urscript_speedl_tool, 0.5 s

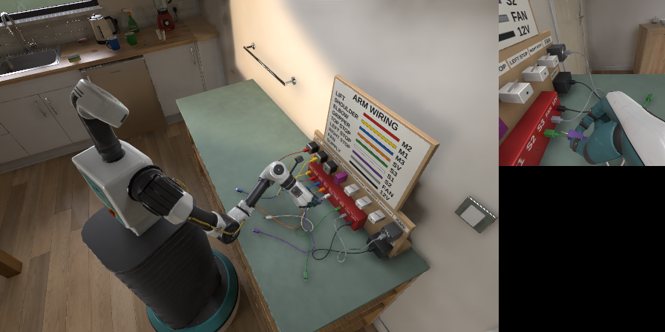R 229 927 672, 67 72 16, 29 -6 -96, 1, tips 16 35 125, 16 56 125, 7 45 63, -10 43 55, -22 42 51. Base. Camera 1039, -5 72 69, 100 6 0

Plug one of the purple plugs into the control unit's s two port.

speedl(in_tool([-0.011, -0.021, 0.139, 0.13, -0.18, 0.01]), a=5)
rq_move(254)
set_thumb([0.000, 0.000, 0.000])
set_index([0.000, 0.000, 0.000])
set_middle([0.000, 0.000, 0.000])
set_ring([0.000, 0.000, 0.000])
set_little([0.000, 0.000, 0.000])
set_base([0.000, 0.000, 0.000])
